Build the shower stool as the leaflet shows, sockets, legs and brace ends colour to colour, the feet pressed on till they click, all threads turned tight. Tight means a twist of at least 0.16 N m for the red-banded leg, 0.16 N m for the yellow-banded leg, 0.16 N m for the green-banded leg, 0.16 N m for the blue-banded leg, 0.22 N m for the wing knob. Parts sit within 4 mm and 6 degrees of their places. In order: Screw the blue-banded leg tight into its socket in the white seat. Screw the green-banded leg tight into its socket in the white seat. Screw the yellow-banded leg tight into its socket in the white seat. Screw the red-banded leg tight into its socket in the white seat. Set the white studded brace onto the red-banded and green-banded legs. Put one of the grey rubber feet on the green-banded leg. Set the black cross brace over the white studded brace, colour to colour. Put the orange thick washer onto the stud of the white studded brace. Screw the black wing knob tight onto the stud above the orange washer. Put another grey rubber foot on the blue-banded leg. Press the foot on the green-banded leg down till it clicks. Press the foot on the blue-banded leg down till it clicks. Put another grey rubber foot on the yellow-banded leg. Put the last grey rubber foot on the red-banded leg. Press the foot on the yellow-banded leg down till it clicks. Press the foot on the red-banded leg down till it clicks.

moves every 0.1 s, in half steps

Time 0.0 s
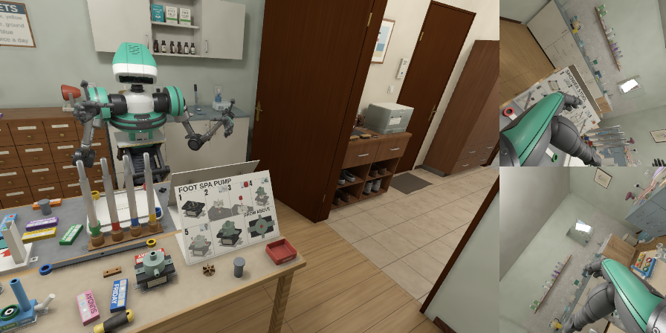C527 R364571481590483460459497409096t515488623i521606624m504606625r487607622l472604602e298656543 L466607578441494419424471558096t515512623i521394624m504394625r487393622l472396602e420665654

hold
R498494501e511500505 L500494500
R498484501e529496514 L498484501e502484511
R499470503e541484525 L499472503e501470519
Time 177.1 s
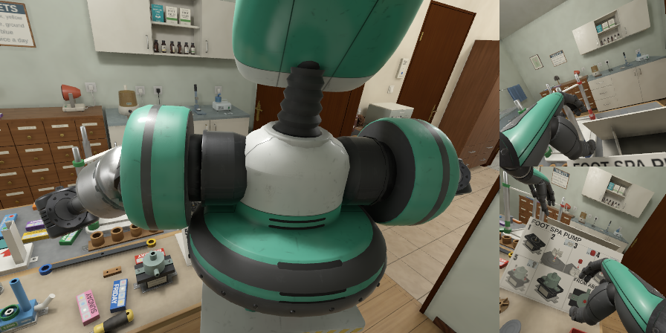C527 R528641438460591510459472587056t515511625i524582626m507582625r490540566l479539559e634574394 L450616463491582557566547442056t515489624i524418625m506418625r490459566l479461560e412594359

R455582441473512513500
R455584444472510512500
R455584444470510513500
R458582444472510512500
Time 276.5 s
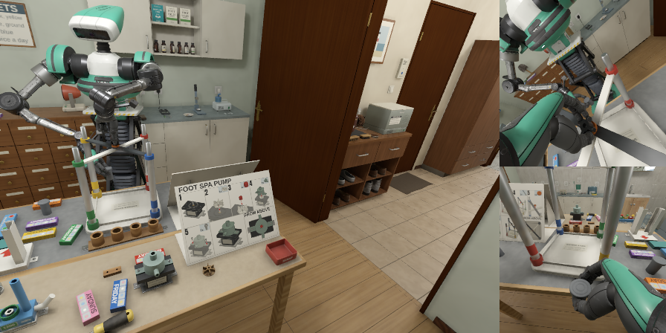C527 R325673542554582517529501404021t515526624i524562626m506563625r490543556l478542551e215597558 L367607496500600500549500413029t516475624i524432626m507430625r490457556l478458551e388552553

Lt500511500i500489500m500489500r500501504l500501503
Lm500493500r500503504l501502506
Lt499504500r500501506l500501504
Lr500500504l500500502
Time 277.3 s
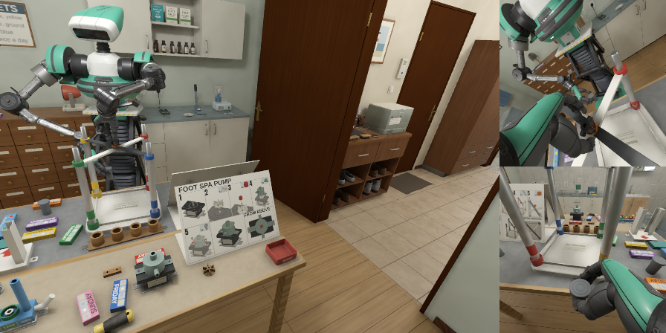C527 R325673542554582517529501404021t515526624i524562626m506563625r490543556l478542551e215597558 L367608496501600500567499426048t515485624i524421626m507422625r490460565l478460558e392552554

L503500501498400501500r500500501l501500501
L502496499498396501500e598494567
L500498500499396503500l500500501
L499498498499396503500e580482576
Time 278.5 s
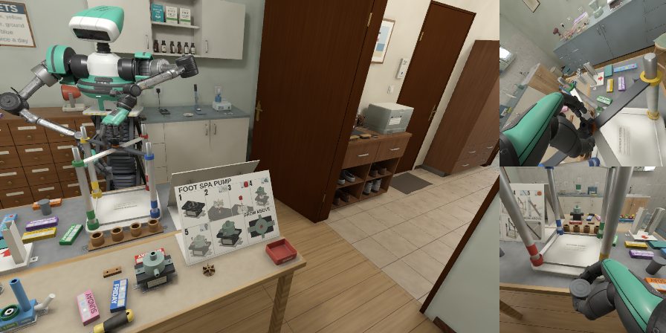C527 R325673543554582517529501404021t515526624i524562626m506563625r490543556l478542551e215597558 L368608496500600500539500592048t515484624i524421626m507422625r490460566l478460559e424538585

L502498499500420500500
L503498498500412500500
Rt503514497m500494497 L501498497500402500500
L499500498499396498500
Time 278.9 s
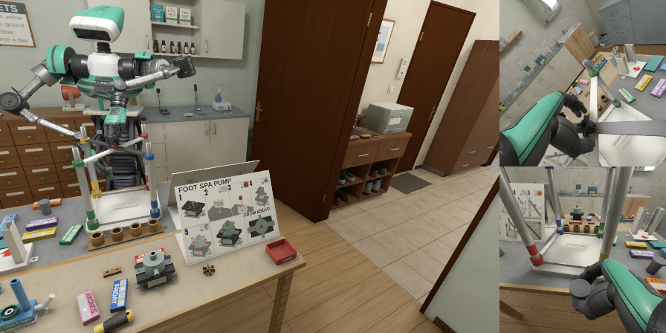C527 R325673543554582517529501404021t516526624i524562626m506563625r490543556l478542551e215597558 L368608496499600500476499597048t515484624i524421626m507422625r490460566l478460559e421538580

L500500500499396498500
L500500500500396500500e438494433
L501500502502396499500
L501500502502396499500e426496437
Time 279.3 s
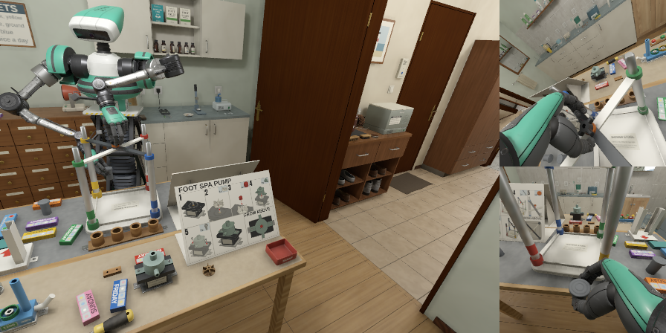C527 R325673543554582517529501404021t517526625i524562626m506562624r490543556l478542551e215597558 L368608496499600499417500556048t515484624i524421626m507422625r490460566l478460559e410537568

Rt500514496 L502500503502396499500
L499498503502396499500e430512450
L498502504503396501500e428512454
L499502503503396501500e428504462
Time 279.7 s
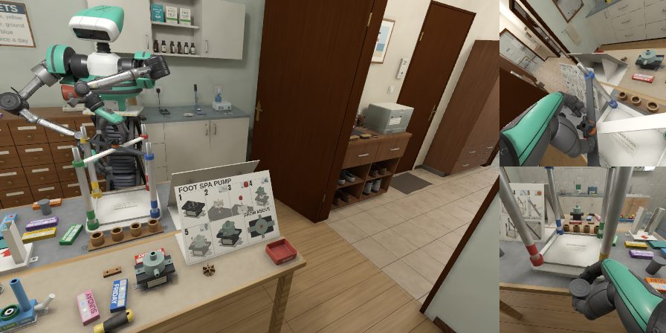C527 R325673543554582517529501404021t516526624i524562626m506562625r490543556l478542551e215597558 L368608496500600499401500486048t515485624i524421626m507422625r490460566l478460559e396539557

L499500503502400499500e431492472
L499498503500430500500
L498496501500470500500
L501498502500494500500
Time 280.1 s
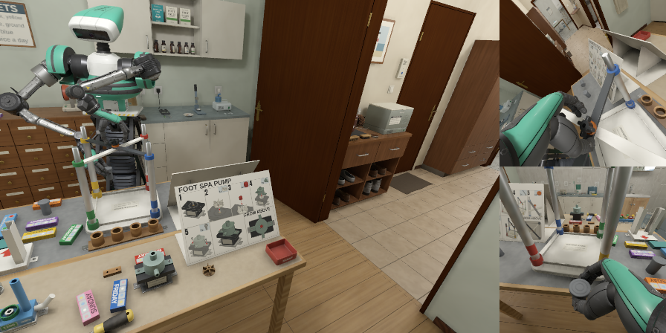C527 R325673542554582517529501404021t516526624i524562626m506562625r490543556l478542551e215597558 L368607496500600500415500448048t515485624i524421626m507422625r490460566l478460559e386539553

hold
Rt499514496m500495498
Lt500498500i500503500m500502500
L499500498500510500500t500495500i500506500m500505500
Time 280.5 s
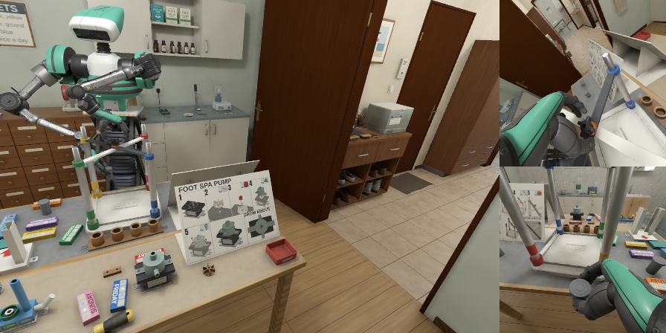C527 R325673543554582517529501404021t515526624i524562626m506563625r490543556l478542551e215597558 L369607496500600500415500448047t515484624i524422626m507422625r490460566l478460559e386539553

L500500500500520500500
L501500502500518500500t500496500i500507500m500505500
Lt500496500i500507500m500505500
Lt500496500i500507500m500505500
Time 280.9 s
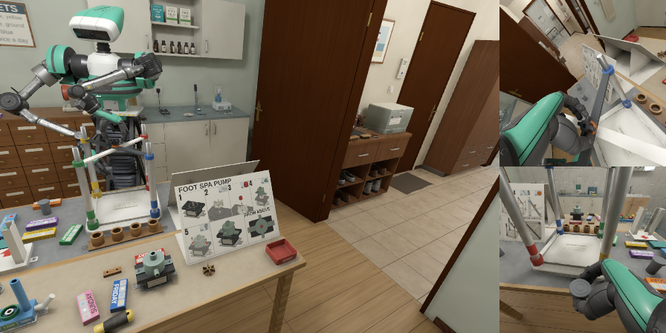C527 R325673543554582517529501404021t515526624i524562626m506563625r490543556l478542551e215597558 L369608497500600500410500457032t515478624i524432626m507430625r490460566l478460559e388538554

Lt500496500i500507500m500505500
Lt500496500i500502499m500505500
Lt500496500i500501499m500505500
L499500498t500495500m500505500
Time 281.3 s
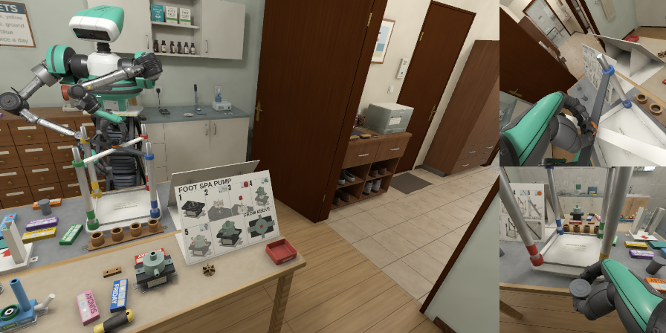C527 R325673543554582517529501404021t515526624i524562626m506563625r490543556l478542551e215597558 L369608496500600500410500457025t515474625i524433626m507435626r490460566l478460559e388538554

Lt500497499i500504499m499502499
Lt501488497i499509498m499506497r500500498l501500498
L500500500500504500500t502479493i498514496m499510495r500500497
L499500498500536500500t503475492i498514496m499512495r500500497l501500497e514482510
L501498497500576500500i498514496r500500497
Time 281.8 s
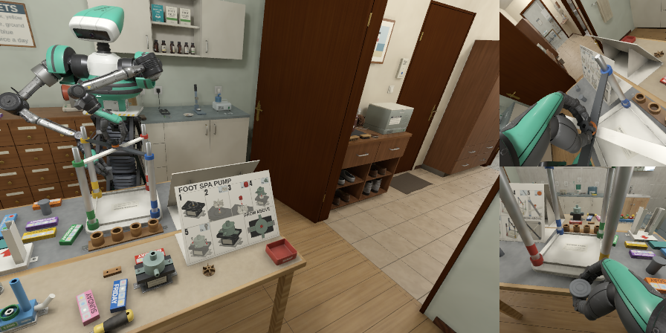C527 R325673542554582517529501404021t515526624i524562626m506563625r490543556l478542551e215597558 L369608496500600500406500465022t514472624i523435625m506436625r490460563l479460557e389537555

L501498497500602500500r500500497l500500498e550460534
L499498498500608500500i499515495r500500497l500500498
L499498498500608500500r500500497l500500498
L499500498501608502500e570484554
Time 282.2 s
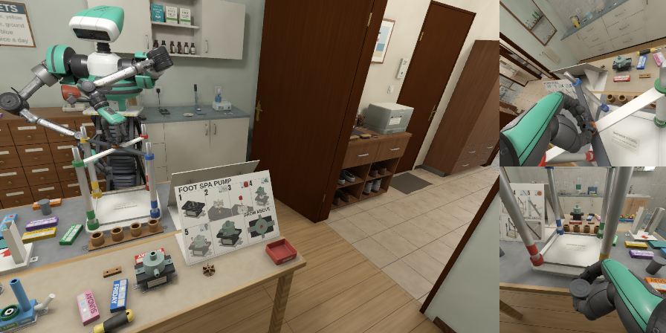C527 R325673543554582517529501404021t515526624i524562626m506563625r490543556l478542551e215597558 L369608496500600500404500529021t515472624i523435625m506436625r490460560l479460555e400530563

Rt502514496i499492497 L499500498501608502500i499514496r500499497l500499498
L497498499500608500500e570498564
L497498499500608500500
L498500501500608500500r499499499l500499499e565528565
